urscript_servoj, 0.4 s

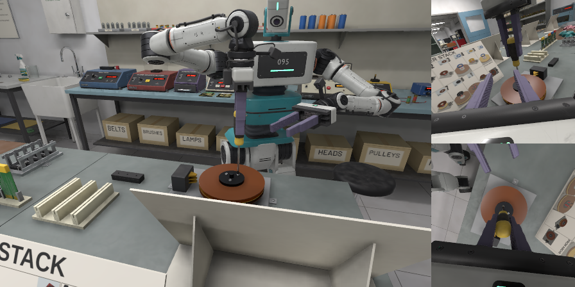R joints 113 53 -96 100 107 -100 150, 448 -271 226, -1 1 -100, 98 -22 -1, 29. L joints 58 31 -74 116 -143 22 22, 450 -141 210, 35 -92 -16, -94 -34 -10, 52. Torso joints 386. Base. Camera 1046 -474 463, -89 20 -41, 22 97 -1
servoj([1.9766, 0.9254, -1.6806, 1.7408, 1.8592, -1.7418, 2.6203]) # right
rq_move(198) # right
servoj([1.0049, 0.5417, -1.2899, 2.0303, -2.4990, 0.3786, 0.3828]) # left
rq_move(152) # left
set_torso([0.386])
set_base([0.000, 0.000, 0.0000])

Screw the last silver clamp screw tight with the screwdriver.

servoj([1.9496, 0.9176, -1.6272, 1.7258, 1.8487, -1.7797, 2.1985]) # right
rq_move(217) # right
servoj([1.0045, 0.5420, -1.2891, 2.0317, -2.4994, 0.3796, 0.3832]) # left
set_base([0.000, 0.000, 0.0002])
